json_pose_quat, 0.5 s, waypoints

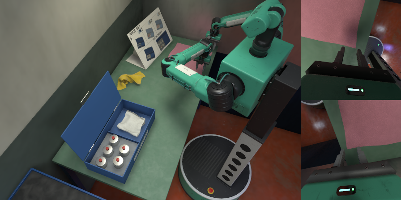R 499 -486 919, 0 0 -100, 96 27 0, 38. L 427 -231 917, 0 0 -100, -96 -29 0, 38. Base. Camera -140 946 2135, 42 -46 -78, -75 -66 -1
{"right": {"position": [0.499, -0.486, 0.919], "rotation": [0.002, -0.603, -0.798, 0.001], "gripper": 0.038}, "left": {"position": [0.427, -0.231, 0.917], "rotation": [0.001, -0.803, 0.596, 0.002], "gripper": 0.038}, "base": [0.000, 0.000, 0.000]}

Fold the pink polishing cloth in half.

{"right": {"position": [0.494, -0.488, 0.891], "rotation": [-0.001, -0.606, -0.795, -0.003]}, "left": {"position": [0.422, -0.236, 0.890], "rotation": [0.009, -0.807, 0.590, -0.006]}}
